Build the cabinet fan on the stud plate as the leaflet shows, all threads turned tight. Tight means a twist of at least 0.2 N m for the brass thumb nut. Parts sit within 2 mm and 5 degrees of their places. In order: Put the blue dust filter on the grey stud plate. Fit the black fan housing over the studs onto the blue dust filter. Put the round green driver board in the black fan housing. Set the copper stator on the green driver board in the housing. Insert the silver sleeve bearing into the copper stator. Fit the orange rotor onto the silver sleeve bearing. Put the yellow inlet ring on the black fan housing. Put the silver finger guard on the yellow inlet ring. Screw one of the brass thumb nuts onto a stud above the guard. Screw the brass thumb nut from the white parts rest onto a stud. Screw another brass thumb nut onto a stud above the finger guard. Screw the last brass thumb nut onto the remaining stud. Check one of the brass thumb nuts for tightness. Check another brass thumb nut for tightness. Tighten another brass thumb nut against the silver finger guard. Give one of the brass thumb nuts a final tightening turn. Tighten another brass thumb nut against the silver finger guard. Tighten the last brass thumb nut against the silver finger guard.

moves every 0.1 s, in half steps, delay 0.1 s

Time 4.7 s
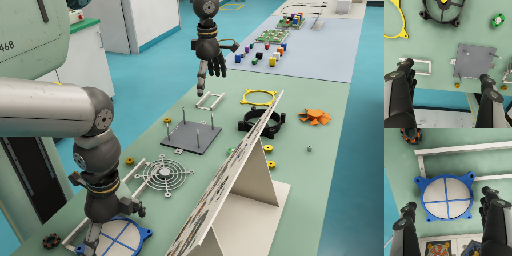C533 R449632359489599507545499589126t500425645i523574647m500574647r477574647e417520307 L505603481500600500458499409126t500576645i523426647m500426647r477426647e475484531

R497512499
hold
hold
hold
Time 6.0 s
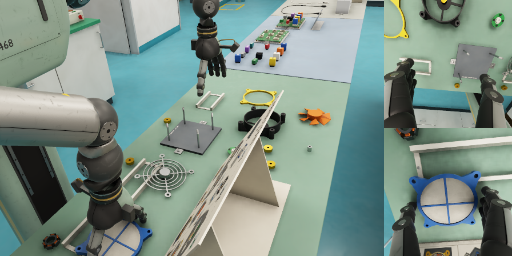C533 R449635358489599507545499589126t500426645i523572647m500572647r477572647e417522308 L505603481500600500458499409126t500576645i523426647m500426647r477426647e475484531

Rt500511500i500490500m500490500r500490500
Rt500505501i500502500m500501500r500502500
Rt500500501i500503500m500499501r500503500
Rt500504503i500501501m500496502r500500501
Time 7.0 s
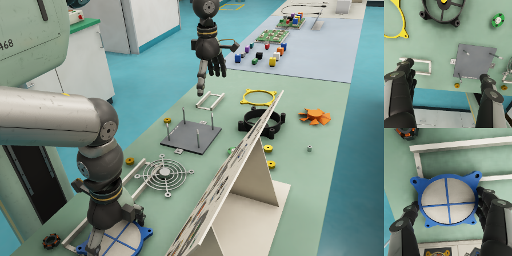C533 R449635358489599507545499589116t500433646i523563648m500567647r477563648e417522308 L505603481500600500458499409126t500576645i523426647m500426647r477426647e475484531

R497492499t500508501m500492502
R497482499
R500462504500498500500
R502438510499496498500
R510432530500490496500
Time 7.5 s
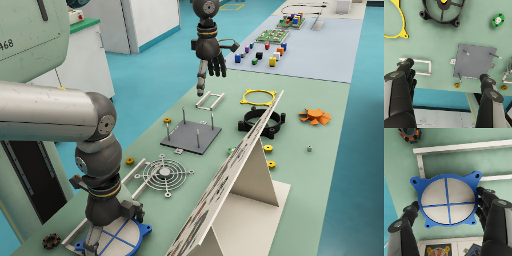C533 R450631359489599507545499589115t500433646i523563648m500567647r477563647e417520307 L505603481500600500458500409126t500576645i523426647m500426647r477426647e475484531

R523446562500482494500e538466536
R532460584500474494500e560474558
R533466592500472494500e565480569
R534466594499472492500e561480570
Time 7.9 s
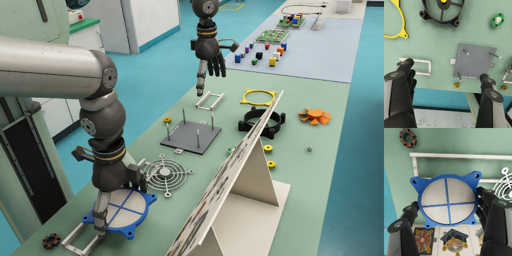C533 R454620370492600505533498594115t500433646i523563648m500567647r477563647e423512314 L505603481500600500458500409126t500576645i523426647m500426647r477426647e475484531

R531466593498472490500e557478576
R532468589499474492500
R531468587499474492500
R524478570498478494500
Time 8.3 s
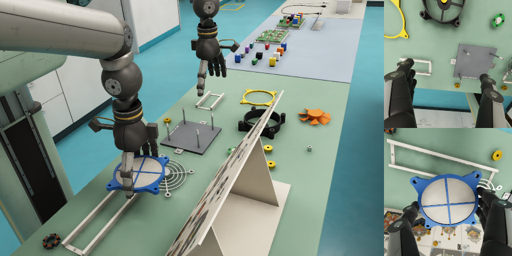C533 R462613391497600503513498599115t500433646i523563648m500567647r477563647e436508329 L505603481500600500458499409126t500576645i523426647m500426647r477426647e474484531

R516492550498484494500
R508502525500492496500
hold
hold
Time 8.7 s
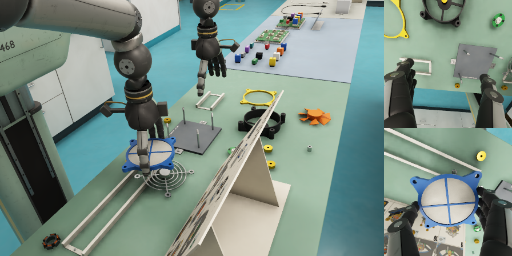C533 R467610402500600501500499600115t500433646i523563648m500567647r477563647e442507340 L505603482500600500458499409126t500576645i523426647m500426647r477426647e475484531

hold
hold
B500502499
B499507495
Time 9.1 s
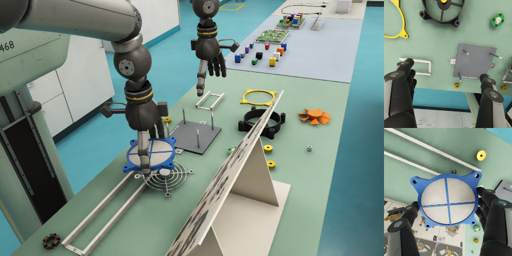C533 R467610402500600501500499600115t500433646i523563648m500567647r477563647e442507340 L505603481500600500458500409126t500576645i523426647m500426647r477426647e475484531

B498516490
B497524485
B496533480
B495540475
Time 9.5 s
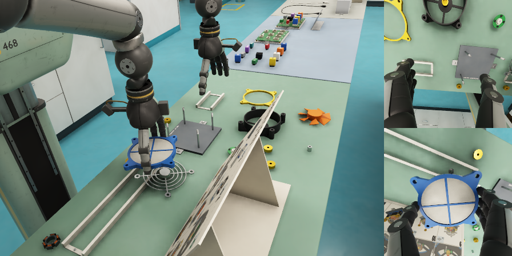C533 R467610405501600502503498600115t500433646i523563648m500567647r477563647e441507344 L508603483500600500456500410126t500576645i523426647m500426647r477426647e479484534

B495546471
B495551468
B494557464
B494560462
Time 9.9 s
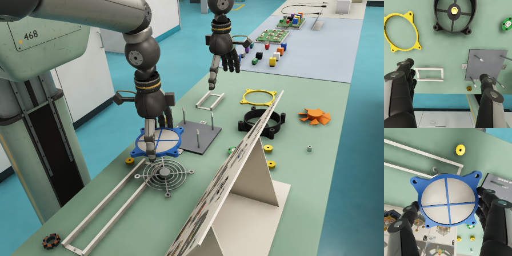C533 R471610416501600501511499599115t500433646i523563648m500567647r477563647e439507357 L517603490500600500448500414126t500576645i523426647m500426647r477426647e493484543

B494563460
R499498503 B494563460
B493566458
B493565459
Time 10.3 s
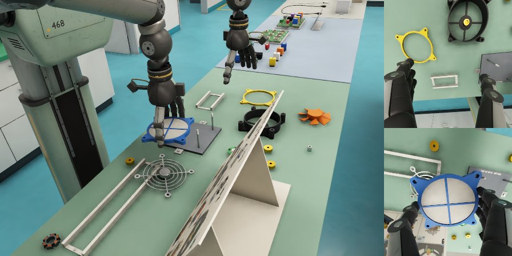C533 R477610430501600501523499597115t500433646i523563648m500567647r477563647e438507375 L532603498500600500439499421126t500576645i523426647m500426647r477426647e514484554

B494563460
B494560463
B494556465
B494550468
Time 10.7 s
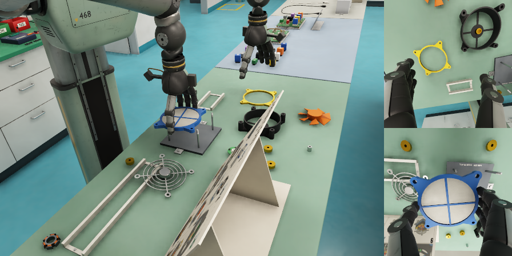C533 R485610444501600501535499594115t500433646i523563648m500567647r477563647e439507394 L548603505499600500429499429126t500576645i523426647m500426647r477426647e536484562

R495498498500500500500 B495544472
B496538476
B497532480
B497523485
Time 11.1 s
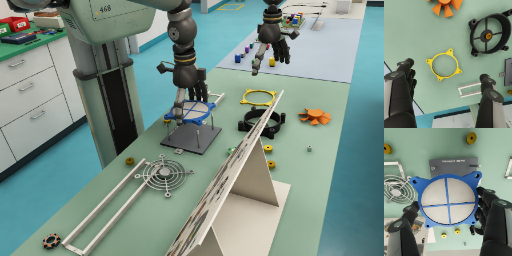C533 R491610453501600501543499590115t500433646i523563648m500567647r477563647e441507407 L559603508499600500424499436126t500576645i523426647m500426647r477426647e553484566

B498515490
B499507496
hold
hold
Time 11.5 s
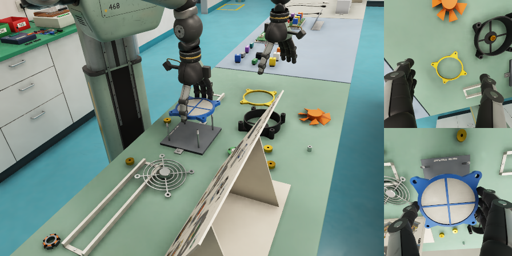C533 R494610456501600501546499589115t500433646i523563648m500567647r477563647e443507412 L564603509499600500422499438126t500576645i523426647m500426647r477426647e559484567

hold
hold
hold
hold
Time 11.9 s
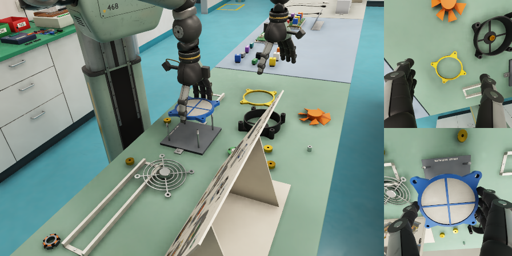C533 R493610456501600501546499589115t500433646i523563648m500567647r477563647e443507412 L563603509500600500422500438126t500576645i523426647m500426647r477426647e559484567

hold
hold
R496510501
R496520501
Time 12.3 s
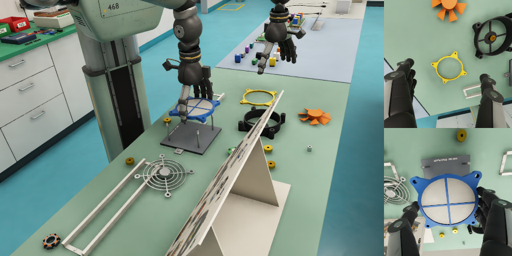C533 R494610456501600501546499589115t500433646i523563648m500567647r477563647e443507412 L564603509499600500422499438126t500576645i523426647m500426647r477426647e559484567

R496522501
R496518501
R496510501500500500500t500506501i500497500m500491502r500496501
hold
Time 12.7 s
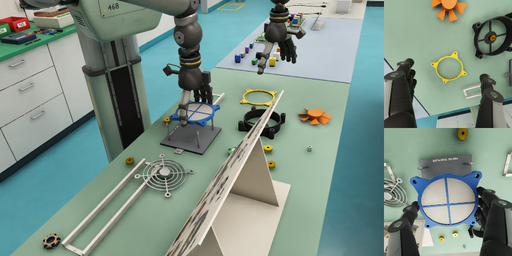C533 R494615456501600501546499589115t500433646i523563648m500567647r477563647e444510412 L564603509499600500422499438126t500576645i523426647m500426647r477426647e559484567

hold
hold
hold
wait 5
R489502504
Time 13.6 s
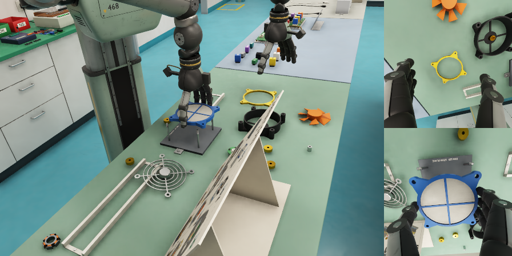C533 R493615456500600501546499589116t500432645i523562647m500566647r477562648e444510412 L564603509499600500422499438126t500576645i523426647m500426647r477426647e559484567

R480506508499502498500
R477508512499502496500
R480508510
R487508505
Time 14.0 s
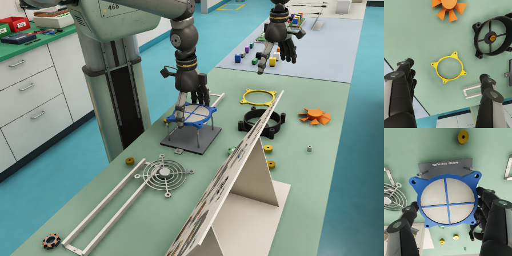C533 R491617458502600500546499589116t500432645i523562647m500566647r477562648e443511411 L564603509499600500422499438126t500576645i523426647m500426647r477426647e559484567

R494508502
R496508501
R497508499
R497508499
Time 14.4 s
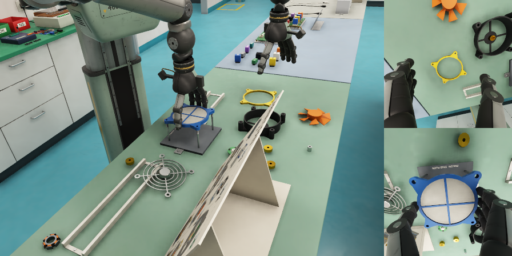C533 R489619459502600500546499589116t500432645i523562647m500566647r477562648e443513411 L564603509499600500422499438126t500576645i523426647m500426647r477426647e559484567

R496508501
hold
R498500501t500508502i500499500m500493501r500498500
hold
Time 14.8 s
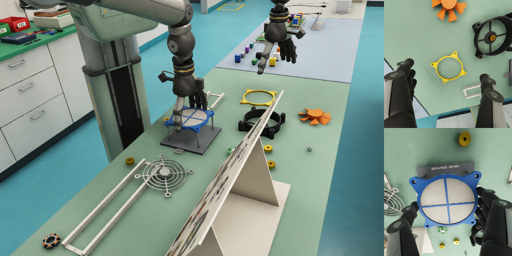C533 R489621459502600500546499589116t500432645i523562647m500566647r477562648e444514411 L564603509499600500422499438126t500576645i523426647m500426647r477426647e559484567

hold
R497512499t500510502i500497501m500492502r500496501
R497526499
R496536501
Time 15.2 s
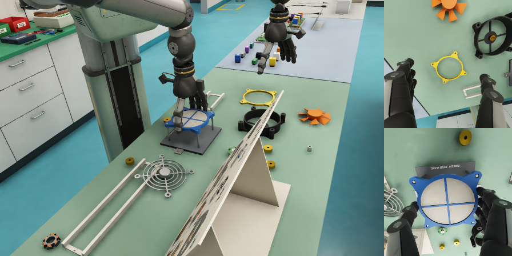C533 R489623458502600500546499589115t500433645i523562647m500566647r477562647e444515411 L564603509499600500422499438126t500576645i523426647m500426647r477426647e559484567

R498540501
R498540501e508522503
R498540501
R498528501
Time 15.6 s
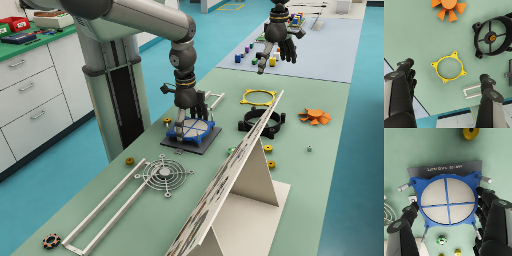C533 R489631459502600500546499589115t500433645i523562647m500566647r477562647e446520412 L564603509499600500422499438126t500576645i523426647m500426647r477426647e559484567

R498516501501500497500
R497506499
hold
hold
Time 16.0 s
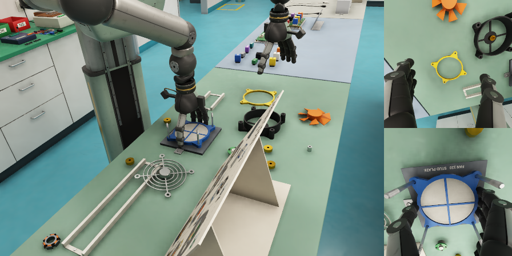C533 R489635458503600500546498589115t500433645i523562648m500566647r477562648e446523412 L564603509500600500422499438126t500576645i523426647m500426647r477426647e559484567

hold
R497502499500500500500t500505501i500498500m500496501r500498500
Rt500501500i500500501m500500501r500500501
Rt500499500i500501500m500501500r500501500
Rr500501500
Rt500499500i500501500m500501500r500501500
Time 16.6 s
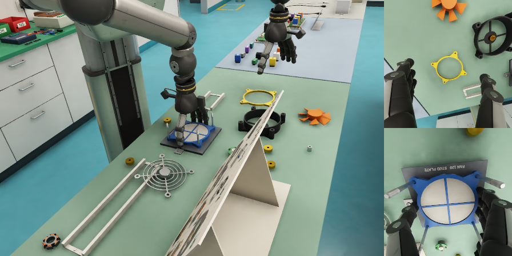C533 R489635458502600501546498589118t500432645i523562648m500567647r477563648e446523412 L564603509499600500422499438126t500576645i523426647m500426647r477426647e559484567

R496500501t500499500i500502500r500502500
Rt500495500i500507500m500505500r500505500
Rt500494501i500510500m500506500r500507500
Rt500493500i500510499m500504500r500506499
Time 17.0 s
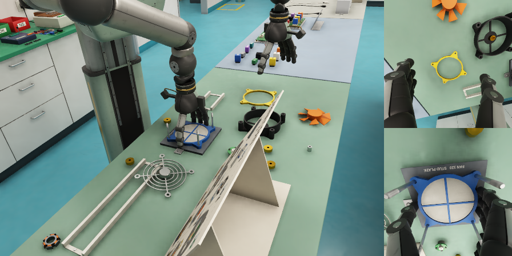C533 R489635459503600501546498589122t500430645i523565647m500569647r477566648e446523412 L564603509499600500422499438126t500576645i523426647m500426647r477426647e559484567

Ri500507498r500504499
R497500499i500501499
Ri500499500
Rr500501500
Rt500501500i500499500
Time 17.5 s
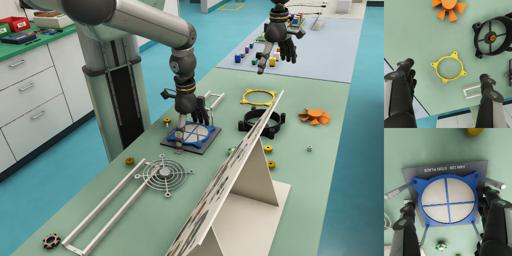C533 R489635458502600500546499589126t500422644i523574646m500574647r477573647e446524412 L564603509499600500422499438126t500576645i523426647m500426647r477426647e559484567

Rt500502500
Ri500499500
Rt500503501
R498488501
R498466501t500503501
R494438496t500502501
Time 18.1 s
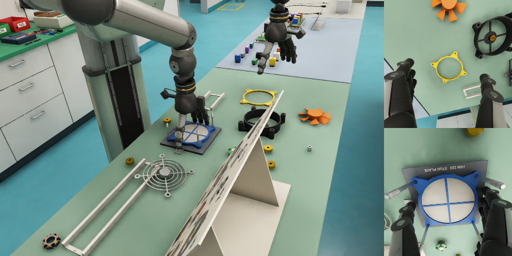C533 R489634458502600500546499589126t500424644i523573646m500574647r477573647e446523412 L564603509499600500422499438126t500576645i523426647m500426647r477426647e559484567

R485414491t500501500
R467410477e456434477
R445424460t500499500e435440466
R426444446501500502500t500499500e414456457
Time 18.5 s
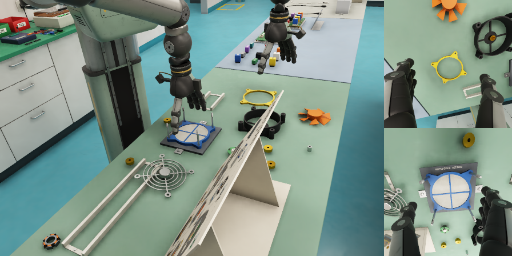C533 R486618456503600500546498589126t500426645i523573646m500574647r477573647e440512408 L564603509499600500422499438126t500576645i523426647m500426647r477426647e559484567

R414468438e406476458
R410480433e395480460
R411484435 L498498501
R410484433
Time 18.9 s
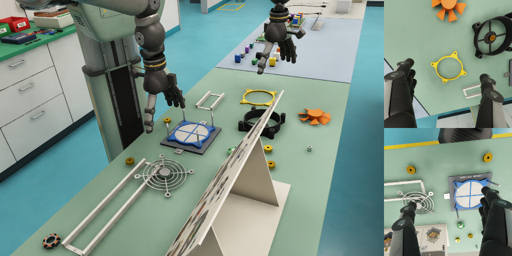C533 R469610443502600501546498589126t500425645i523573646m500574647r477573647e419504399 L564603509499600500422499438126t500576645i523426647m500426647r477426647e559484567

R411484435499500503500
R412484436
R410482433e373496500
R411484435e373498510
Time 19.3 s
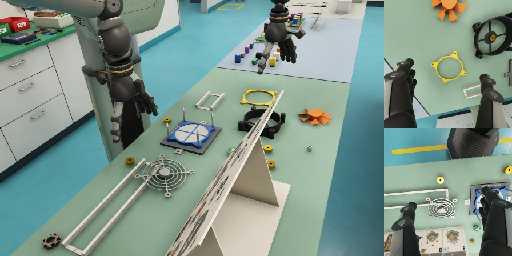C533 R450606429502600500546499589126t500425645i523573646m500574647r477573647e391503395 L564603509499600500422499438126t500576645i523426647m500426647r477426647e559484567

R411484435
R413484434499500503500
R415482433
R413482434
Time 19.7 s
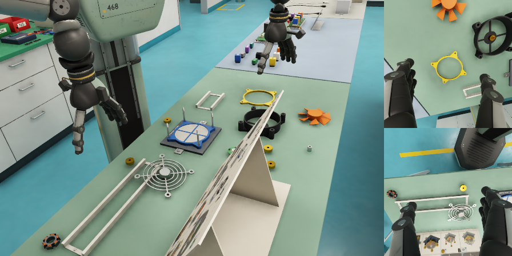C533 R431603414501600500546499589126t500425645i523573646m500574647r477573647e363505399 L563603509499600500422499438126t500576645i523426647m500426647r477426647e559484567

R413484434
R424488445
R447494461499500503500
R471498477
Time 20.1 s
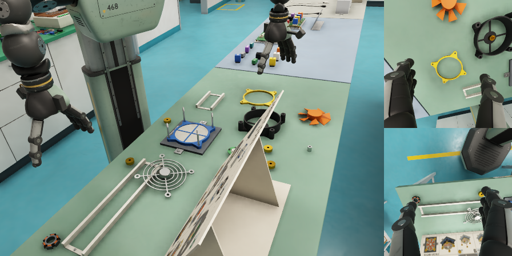C533 R412600401501600501546499589126t500425645i523573646m500574647r477573647e341514409 L563603509500600500422500438126t500576645i523426647m500426647r477426647e559484567

R490500491
hold
hold
hold
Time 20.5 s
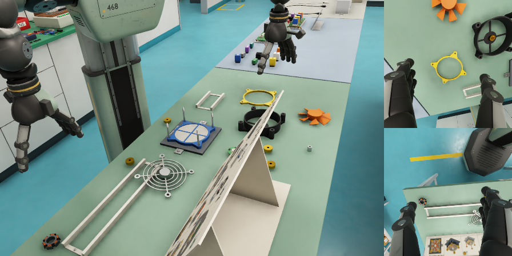C533 R408600397500600500546500589126t500425645i523573646m500574647r477573647e339516410 L564603509499600500422500438126t500576645i523426647m500426647r477426647e559484567

hold
hold
hold
L501498504
L505496507500498500500
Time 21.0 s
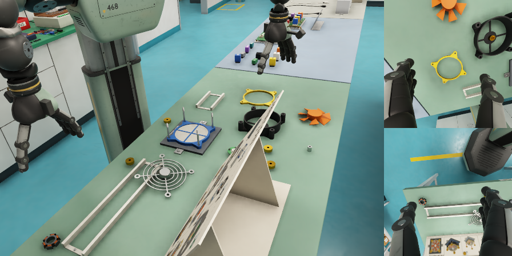C533 R408600397500600500546500589126t500425645i523573646m500574647r477573647e339516410 L563603509500600500422500438126t500576645i523426647m500426647r477426647e559484567

L506492509499496498500
L506492510497494499500
L510492513497492499500
L511490517498492501500e494494513
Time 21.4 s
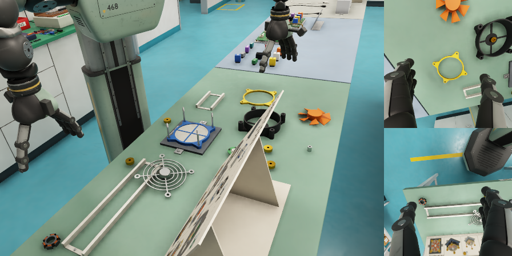C533 R408600397500600500546500589126t500425645i523573646m500574647r477573647e339516410 L565602510500600499424499435126t500576645i523426647m500426647r477426647e559484570

L512488519500492500500
L514486518497490499500
L514488518497488499500
L513488523497488499500e492500527
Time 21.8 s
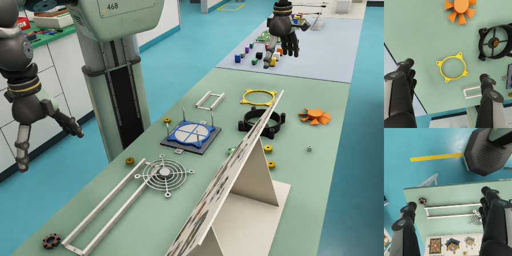C533 R409600397500600500546500589126t500425645i523573646m500574647r477573647e339515410 L568600514500600497429498430126t500576645i523426647m500426647r477426647e557484575

L513486523496488500500e489500530
L512486523494486502500e487504533
L510488524494484502500e489506532
L508488525494484502500
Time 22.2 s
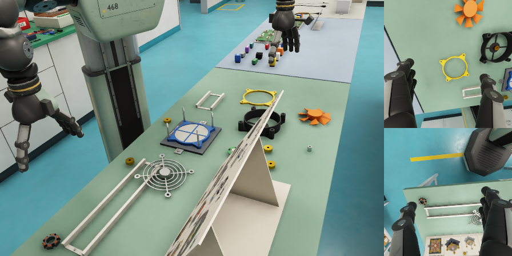C533 R409600398500600500546500589126t500425645i523573646m500574647r477573647e339516410 L571597518500600494436495423126t500576645i523426647m500426647r477426647e555484582

L507490523494486502500
L505492522494484502500
L502494521493484505500
L499496518492486507500
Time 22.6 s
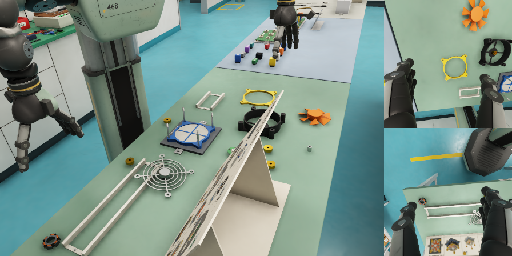C533 R409600398500600500546500589126t500425645i523573646m500574647r477573647e339515410 L572596522498599490445490417126t500576645i523426647m500426647r477426647e552487591

L495498515490486508500e490530539
L493500509490486508500e492538540
L490502506490486508500e494538533
R498498501 L486502502491486510500e496540532
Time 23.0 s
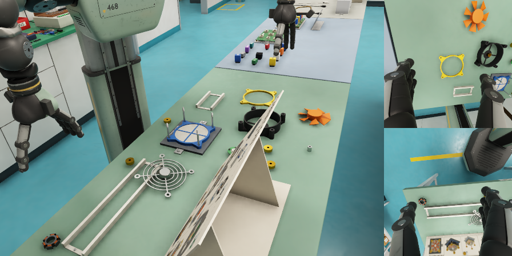C533 R409600398500600500546500589126t500425645i523573646m500574647r477573647e339516410 L571596524493598482455481413126t500576645i523426647m500426647r477426647e550493599

L483504496489488511500e496542527
L481504490489492511500e498542522
L477506486488494513500e501546519
L475506480488494513500e503550514
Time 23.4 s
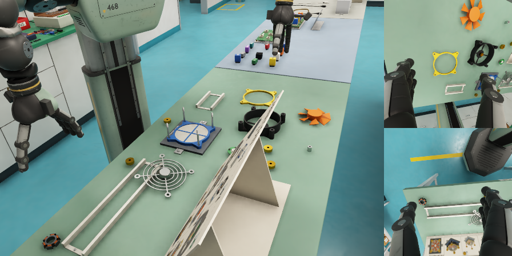C533 R408600398500600500546500589126t500425645i523573646m500574647r477573647e339516410 L567597522487596474464471411126t500576645i523426647m500426647r477426647e549501606

L472504473488494513500e506554509
L470502469490498513500e510552503
L471500464490500513500e512546493
L469500461491502515500e516548487
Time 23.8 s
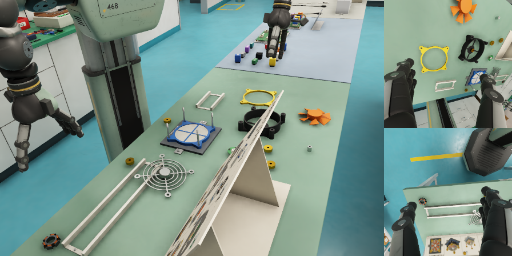C533 R409600398500600500546500589126t500425645i523573646m500574647r477573647e339515410 L561597515478591466470460413126t500576645i523426647m500426647r477426647e549511608

L466498460491504515500e517548484
L465492456492506512500e520542479
L465490456493506509500e522534474
L465490456493508509500
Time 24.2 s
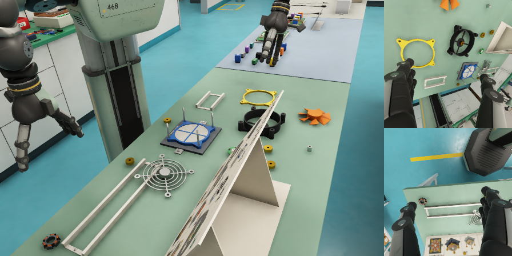C533 R409600397500600500546500589126t500425645i523573646m500574647r477573647e339515410 L554597506468587462471453417126t500576645i523426647m500426647r477426647e553521605

L465486456495510509500
Re503500501 L466484458497510508500e525520462
L468482459498512505500e525512460
L469478461499512503500e524504458
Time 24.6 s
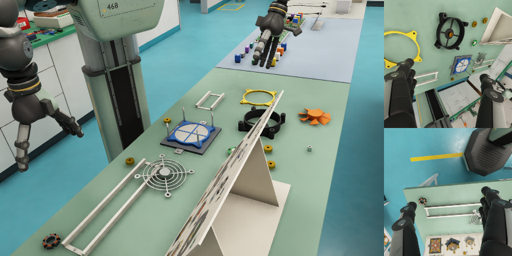C533 R409600398500600500546500589126t500425645i523573646m500574647r477573647e339516410 L547593496460583462468448421126t500576645i523426647m500426647r477426647e557526598

Re500498500 L469478465501512502500e523500456
L473476470503512501500e523492456
L477476475504512499500e521486457
L480476478503512497500e518480458
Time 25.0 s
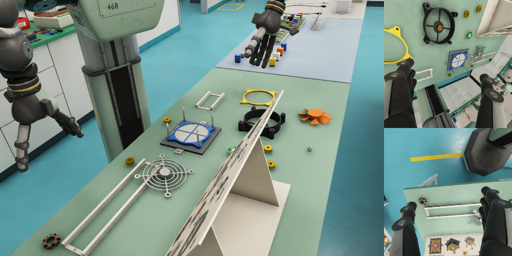C533 R408600397500600500546500589126t500425645i523573646m500574647r477573647e339515410 L541589489457584467461449423126t500576645i523426647m500426647r477426647e562526589

L483476479505512496500e516476455
L487476484506512493500e514470455
L490474487507510491500e511464459
Re504492499 L494474491509508490500e510462461
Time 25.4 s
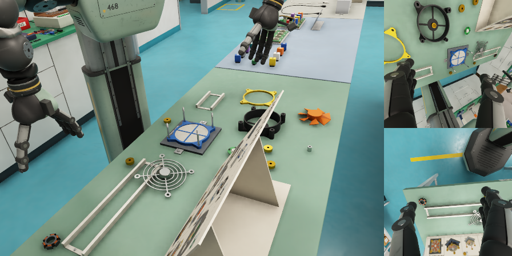C533 R408600397500600500546500589126t500425645i523573646m500574647r477573647e339516410 L538584485458587474452455425126t500576645i523426647m500426647r477426647e566521580

L499474496509508490500e507460465
L502474499509506490500e503452471
L506474500508504488500e500452472
L510474503510504487500e500456472
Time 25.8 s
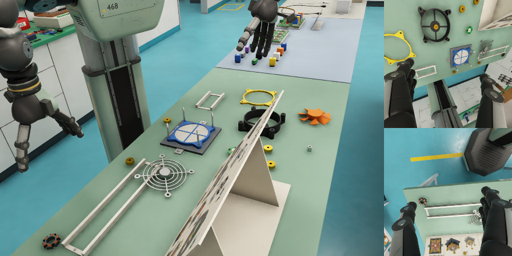C533 R408600397500600500546500589126t500425645i523573646m500574647r477573647e339515410 L538579484465592482445464425126t500576645i523426647m500426647r477426647e567512573

L511474506510502487500e495452478
L512474508507500486500e490450480
L515472509507500486500e490452485
L515472511507498486500e488454486
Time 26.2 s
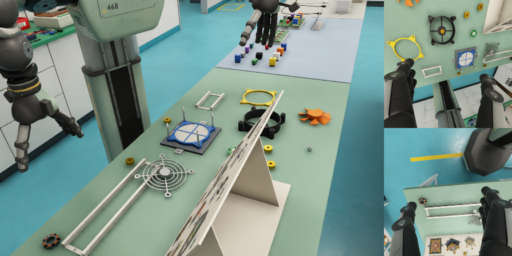C533 R408600397500600500546500589126t500425645i523573646m500574647r477573647e339515410 L542573486474596488441475423126t500576645i523426647m500426647r477426647e565501569

L518474512507498486500e486454486
L518474512508498488500e487458488
L518474512508496488500e485458491
L519474514506496489500e484462493
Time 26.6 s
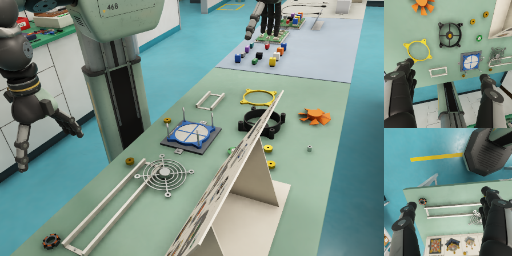C533 R408600397500600500546500589126t500425645i523573646m500574647r477573647e339515410 L546568488484598494441485421126t500576645i523426647m500426647r477426647e563492567

L517476515506496489500e485466495
L515476516504496490500e486470497
L514478514504494490500e484468498
L513480512503496492500e486472497
